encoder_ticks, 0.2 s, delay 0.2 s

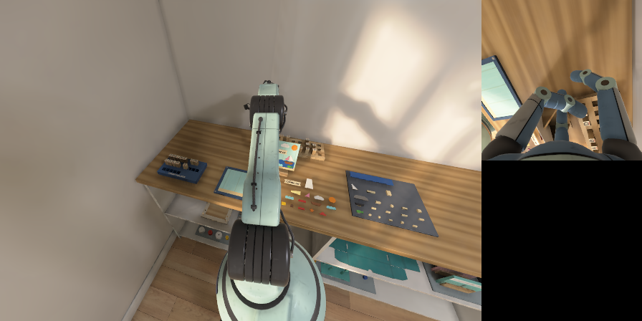R joints 82 65 44 20 72 50, 157 -673 117, 24 6 -97, -71 -67 -22, 36, tips 0 29 102, 21 12 147, -21 12 147. Torso joints 314. Base. Head -73 46. Camera -8 133 728, 20 -67 -72, -96 -28 0
2976,2788,2548,2275,2872,2614,36,0,29,102,21,12,147,-21,12,147,314,0,0,2048,1212,2570

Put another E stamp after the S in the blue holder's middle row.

3030,2838,2444,2177,2941,2967,36,0,28,102,21,12,147,-21,12,147,314,0,0,2048,1213,2569
